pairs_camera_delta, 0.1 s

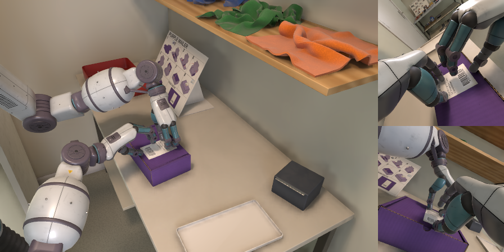R -155 64 1067, 54 30 78, 60 -79 -11, 41, tips 21 24 154, 30 86 155, 6 85 154. L -86 52 1115, 4 81 59, -53 -48 70, 30, tips 22 -33 153, 30 -83 154, 6 -83 155. Base. Camera 779, -1 -82 -58

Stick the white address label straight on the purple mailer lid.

R: position x=-5 y=-4 z=-6 rotation rx=-0.3 ry=-0.2 rz=+0.1 grip=+7 thumb thumb_x=-1 thumb_y=-7 thumb_z=+0 index index_x=+0 index_y=+0 index_z=+0 middle middle_x=+0 middle_y=+0 middle_z=+0 | L: position x=-1 y=+7 z=+5 rotation rx=+0.4 ry=+0.0 rz=+0.5 grip=+1 thumb thumb_x=+0 thumb_y=-1 thumb_z=+1 index index_x=+1 index_y=-4 index_z=+1 middle middle_x=+0 middle_y=+0 middle_z=+1
